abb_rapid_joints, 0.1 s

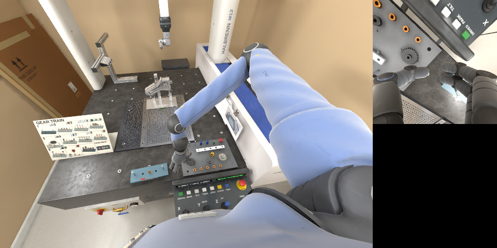R joints 90 27 -124 129 -62 -21 66, 472 -95 93, 0 1 -100, -53 85 1, 25, tips 0 -25 159, 15 23 160, -15 22 160. Torso joints 925. Base. Camera 132 -28 876, 63 -18 -75, -28 -96 0
MoveAbsJ [89.6,26.5,-124.0,129.3,-62.4,-21.4,65.9], vmax, fine, tool0;
g_MoveTo 24.6;
Set_thumb [0.0,-24.6,158.7];
Set_index [15.2,22.9,159.7];
Set_middle [-15.2,22.2,160.2];
Set_torso [924.9];
Set_base [0.0,0.0,0.0];

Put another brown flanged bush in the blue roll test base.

MoveAbsJ [89.0,30.8,-125.0,130.6,-61.9,-23.3,71.3], vmax, fine, tool0;
g_MoveTo 24.5;
Set_thumb [0.0,-24.5,158.7];
Set_index [15.2,23.0,159.6];
Set_middle [-15.2,22.0,160.2];
Set_torso [923.0];
